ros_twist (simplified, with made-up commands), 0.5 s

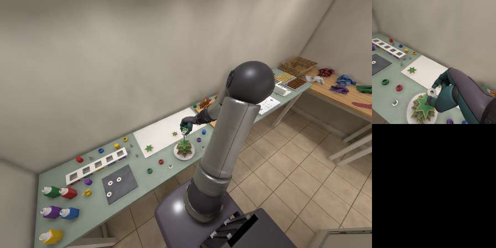R 423 -149 246, -5 36 -93, 99 16 0, 10, tips 16 30 124, 15 65 125, 7 45 62, -10 43 55, -22 42 51. Base. Camera 7 110 890, 55 -36 -76, -55 -84 0

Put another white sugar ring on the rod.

twist: {linear: {x: -0.001, y: -0.001, z: -0.056}, angular: {x: 0.00, y: 0.00, z: 0.00}}
gripper: {position: 0.000}
thumb: {thumb_x: 0.000, thumb_y: 0.000, thumb_z: 0.000}
index: {index_x: 0.000, index_y: 0.000, index_z: 0.000}
middle: {middle_x: 0.000, middle_y: 0.000, middle_z: 0.000}
ring: {ring_x: 0.000, ring_y: 0.000, ring_z: 0.000}
little: {little_x: 0.000, little_y: 0.000, little_z: 0.000}
cmd_vel: {linear: {x: 0.000, y: 0.000}, angular: {z: 0.000}}
